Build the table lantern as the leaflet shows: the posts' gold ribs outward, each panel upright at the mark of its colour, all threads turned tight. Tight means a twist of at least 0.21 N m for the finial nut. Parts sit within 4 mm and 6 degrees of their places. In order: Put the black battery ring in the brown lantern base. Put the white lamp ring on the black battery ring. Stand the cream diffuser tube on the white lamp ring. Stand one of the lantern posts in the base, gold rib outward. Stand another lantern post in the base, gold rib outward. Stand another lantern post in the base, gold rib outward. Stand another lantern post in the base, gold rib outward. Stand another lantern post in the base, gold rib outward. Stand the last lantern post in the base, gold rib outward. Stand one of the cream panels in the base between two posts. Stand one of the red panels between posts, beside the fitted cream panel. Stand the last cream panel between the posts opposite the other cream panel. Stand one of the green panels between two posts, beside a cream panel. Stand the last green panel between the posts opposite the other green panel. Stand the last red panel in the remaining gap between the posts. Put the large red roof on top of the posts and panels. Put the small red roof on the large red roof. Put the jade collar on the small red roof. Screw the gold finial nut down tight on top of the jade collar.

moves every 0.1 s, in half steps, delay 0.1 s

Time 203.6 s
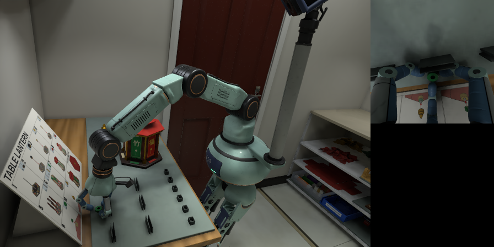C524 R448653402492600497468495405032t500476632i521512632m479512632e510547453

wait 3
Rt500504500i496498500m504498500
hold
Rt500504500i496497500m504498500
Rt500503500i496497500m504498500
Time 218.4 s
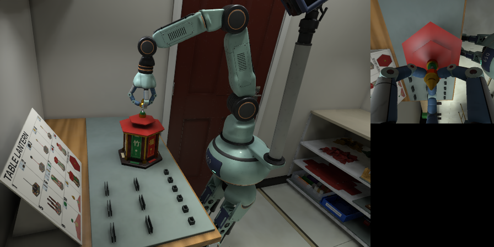C524 R468590489500600500598500481024t500479631i517510631m483510631e547493501

R500506500
R500510500501500502500
R500510500
R502510499499500503500
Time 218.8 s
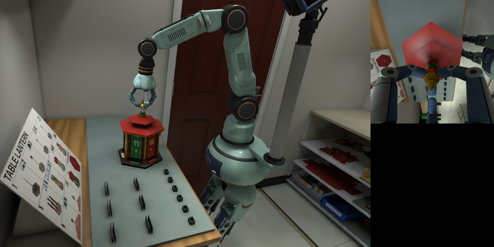C524 R468592489499600500598501482024t500479631i517510631m483510631e547493501

R500512500
R500512500501500502500
R500510500
hold
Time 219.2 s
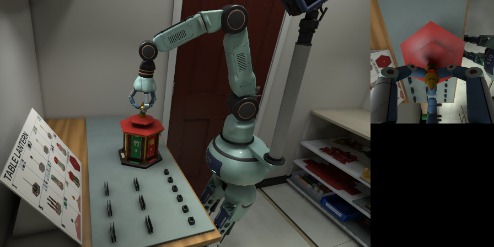C524 R468595490498600501598502482024t500479631i517510632m483510631e546493501

hold
R499500498500506500500
R499500498500542500500
R499502498499584498500
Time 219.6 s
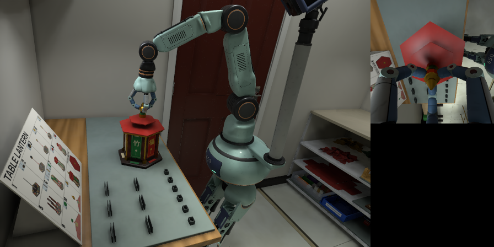C524 R468595490498600501597502475024t500479631i517509632m484510631e546494501

R499502498499602498500
R499502498500606500500
R499502498500606500500
R500502500498608501500
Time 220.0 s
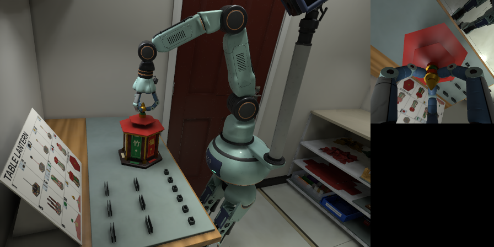C524 R468595489499600502552502415024t500479631i517509632m483510631e545494501

R500502500498606501500
R502500499499606498500
R502500499499608498500m508494496
R500502500499608498500
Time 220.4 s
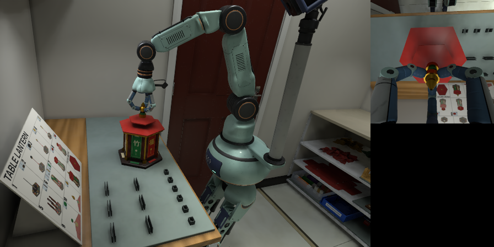C524 R468595489501600502473502404024t500479631i517509631m483510631e545494501

R502500499500608500500
R502500499500608500500
R502502499498608501500
R502502499498606501500
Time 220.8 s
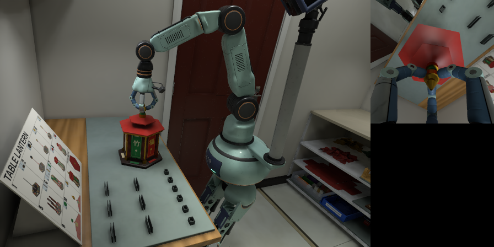C524 R468595489502600501411502454024t500479631i516510631m482509632e544494501

R502500499499608498500i492495495m509494494
R502500499499608498500
R502502499498608501500
R502502499498610501500
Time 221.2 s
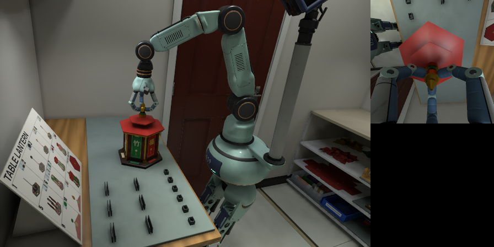C524 R468595490502600499406502534024t500479631i516510631m482510632e544494501

R502500499499606498500
R501500497499606498500
R501500497500606500500
R502500496500606500500
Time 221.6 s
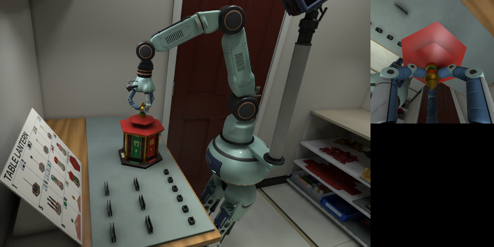C524 R468595490501600498461503592024t500479631i517510631m483510632e544494501

R502502496498608501500
R501502497498608501500
R501500497500606500500
R500500496500606500500
